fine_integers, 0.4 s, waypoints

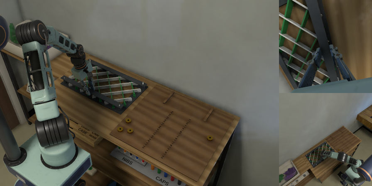R 481 243 57, 16 -6 -99, -99 1 -16, 29. Base. Camera -387 -668 1147, 61 41 -67, 55 -83 0
48067,24314,5653,-21432,21803,-2354,2919,0,0,0

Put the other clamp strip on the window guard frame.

47980,24356,4781,-21436,21803,-2420,0,2,14,0
